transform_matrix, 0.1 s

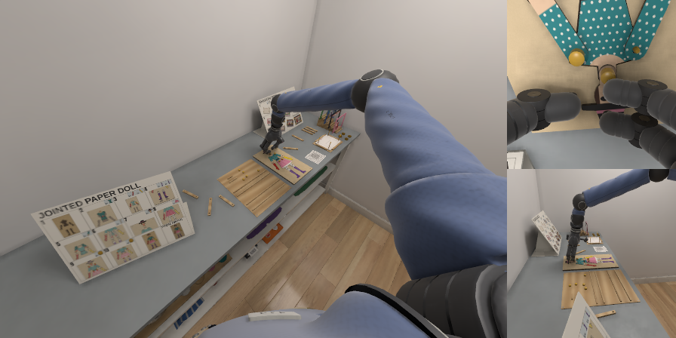R 1006 -339 26, 16 6 -98, -34 94 0, 16, tips 0 -20 159, 15 18 160, -15 18 160. Base. Camera 139 -25 731, 70 -16 -69, -22 -97 0
matrix: -0.925 -0.342 0.164 1.006 -0.337 0.940 0.058 -0.339 -0.174 -0.002 -0.985 0.026; gripper: 0.016; thumb: 0.000 -0.020 0.159; index: 0.015 0.018 0.160; middle: -0.015 0.018 0.160
base: 0.000 0.000 0.000

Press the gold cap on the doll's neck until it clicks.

matrix: -0.925 -0.342 0.165 1.007 -0.337 0.940 0.056 -0.339 -0.175 -0.004 -0.985 0.023; index: 0.015 0.019 0.160
